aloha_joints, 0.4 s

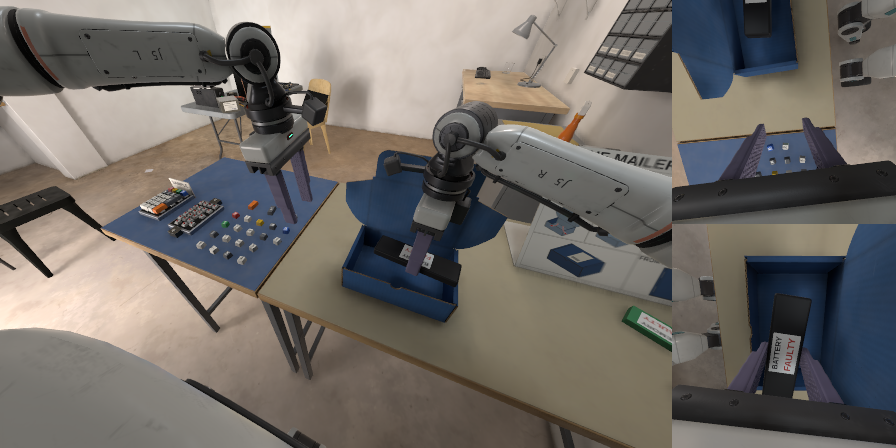R joints 90 9 -81 77 -92 99 -15, 487 -4 105, -1 -1 -100, 99 -12 -1, 51. L joints 130 52 -120 104 -66 81 -43, 459 253 182, 9 -8 -99, -100 -3 -9, 60. Torso joints 314. Base. Camera 147 33 469, 68 29 -67, 40 -92 0
[2.277, 0.907, -2.097, 1.819, -1.161, 1.407, -0.757, 0.47, 1.565, 0.158, -1.414, 1.346, -1.606, 1.729, -0.260, 0.40, 0.314, 0.000, 0.000, 0.000]

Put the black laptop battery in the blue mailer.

[2.277, 0.909, -2.097, 1.820, -1.161, 1.407, -0.757, 0.47, 1.465, 0.071, -1.490, 1.259, -1.691, 1.605, -0.394, 0.32, 0.314, 0.000, 0.000, 0.000]
